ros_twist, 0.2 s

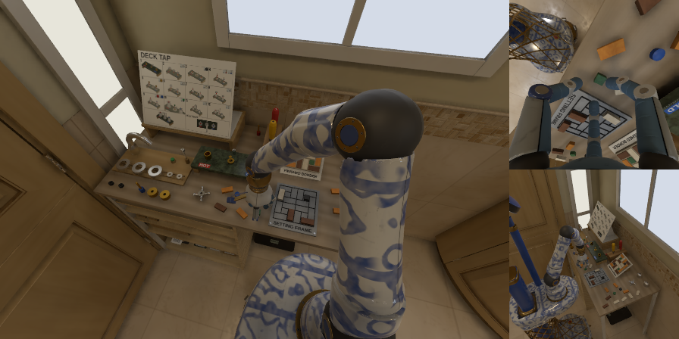R 349 245 64, 0 0 -100, 100 9 0, 41, tips 0 -29 147, 25 14 146, -25 14 147. Base. Camera 12 170 751, 58 15 -80, 25 -97 0

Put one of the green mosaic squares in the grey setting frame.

twist: {linear: {x: 0.011, y: -0.001, z: -0.056}, angular: {x: 0.00, y: 0.00, z: 0.07}}
gripper: {position: 0.041}
thumb: {thumb_x: 0.000, thumb_y: 0.000, thumb_z: 0.000}
index: {index_x: 0.000, index_y: 0.000, index_z: 0.000}
middle: {middle_x: 0.000, middle_y: 0.000, middle_z: 0.000}
cmd_vel: {linear: {x: 0.000, y: 0.000}, angular: {z: 0.00}}
